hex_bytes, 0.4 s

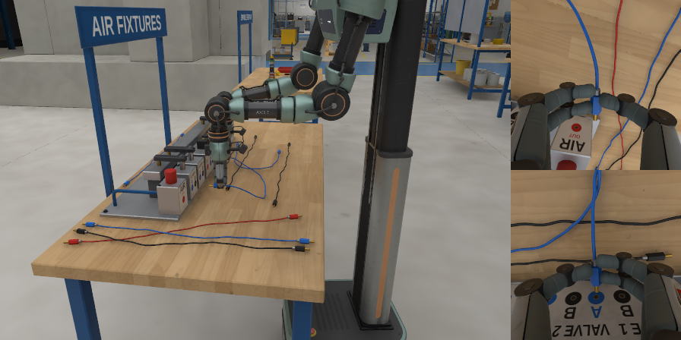R -122 549 1526, 0 100 0, -15 0 -99, 4, tips 0 -12 129, 12 8 130, -12 11 131. L -109 488 1109, 0 100 0, 7 0 -100, 5, tips 0 12 130, 12 -8 131, -12 -11 131. Base. Camera 584, 0 37 93, 100 1 0

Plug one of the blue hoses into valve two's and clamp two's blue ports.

72F7EB80B8028197F1FFF800800800800800800800800800800800800800800800FFF800800800800800800800800800800800800
